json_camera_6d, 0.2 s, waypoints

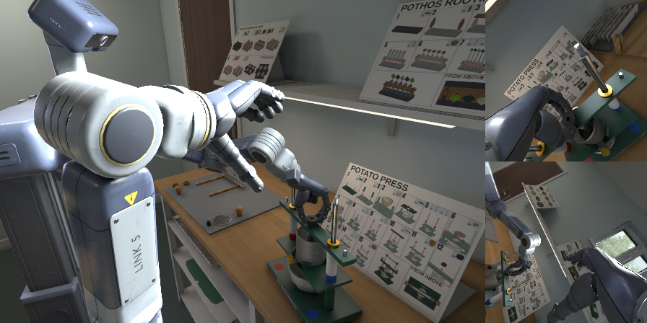R 23 -21 422, 61 48 63, 10 -84 54, 96, tips 15 -12 123, 21 106 124, 4 106 125, -13 107 122, -28 104 102. L 181 148 793, 5 93 37, -98 12 -17, 23, tips 15 -28 124, 24 -67 125, 6 -65 124, -10 -42 57, -22 -42 51. Base. Camera 675, -6 -93 -37
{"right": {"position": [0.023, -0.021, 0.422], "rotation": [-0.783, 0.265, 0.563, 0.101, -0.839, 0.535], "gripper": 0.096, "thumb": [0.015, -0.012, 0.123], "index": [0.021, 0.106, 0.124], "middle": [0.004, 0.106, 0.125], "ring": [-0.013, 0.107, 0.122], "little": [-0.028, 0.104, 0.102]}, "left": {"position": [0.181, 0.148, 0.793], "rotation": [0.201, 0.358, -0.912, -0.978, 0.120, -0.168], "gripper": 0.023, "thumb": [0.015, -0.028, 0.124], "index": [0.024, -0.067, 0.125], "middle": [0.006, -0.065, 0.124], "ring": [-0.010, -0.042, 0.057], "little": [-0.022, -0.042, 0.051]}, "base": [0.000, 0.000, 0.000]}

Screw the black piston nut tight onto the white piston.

{"right": {"position": [0.023, -0.021, 0.422], "rotation": [-0.783, 0.265, 0.563, 0.101, -0.839, 0.535], "gripper": 0.096, "thumb": [0.015, -0.012, 0.123], "index": [0.021, 0.106, 0.124], "middle": [0.004, 0.106, 0.125], "ring": [-0.013, 0.107, 0.122], "little": [-0.028, 0.104, 0.102]}, "left": {"position": [0.180, 0.151, 0.794], "rotation": [-0.291, 0.368, -0.883, -0.955, -0.060, 0.289], "gripper": 0.008, "thumb": [0.017, -0.046, 0.119], "index": [0.022, -0.057, 0.122], "middle": [0.006, -0.058, 0.122], "ring": [-0.010, -0.044, 0.056], "little": [-0.022, -0.042, 0.051]}, "base": [0.000, 0.000, 0.000]}
